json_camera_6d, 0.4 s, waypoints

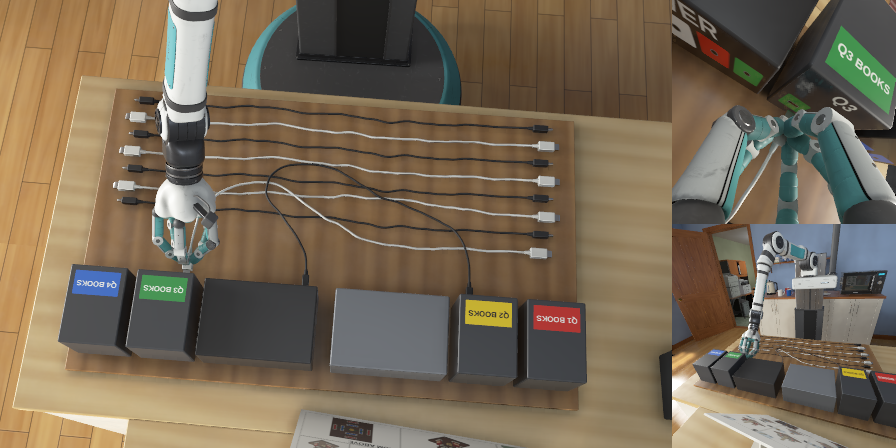R -255 55 1396, -5 88 48, -93 -22 31, 11, tips 0 -12 143, 10 -3 141, 6 9 142, -5 17 144, -13 -11 144. Base. Camera 1412, 0 -31 -95
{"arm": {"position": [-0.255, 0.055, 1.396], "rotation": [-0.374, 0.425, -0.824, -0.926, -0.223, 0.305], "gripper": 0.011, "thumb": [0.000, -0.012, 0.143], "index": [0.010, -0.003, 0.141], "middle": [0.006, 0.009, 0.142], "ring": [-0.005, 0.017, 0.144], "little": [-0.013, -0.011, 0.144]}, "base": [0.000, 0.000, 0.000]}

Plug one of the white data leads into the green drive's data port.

{"arm": {"position": [-0.255, 0.068, 1.392], "rotation": [-0.370, 0.400, -0.839, -0.927, -0.216, 0.306], "gripper": 0.014, "thumb": [0.000, -0.014, 0.145], "index": [0.014, -0.004, 0.144], "middle": [0.008, 0.013, 0.144], "ring": [-0.008, 0.011, 0.144], "little": [-0.013, -0.005, 0.144]}, "base": [0.000, 0.000, 0.000]}
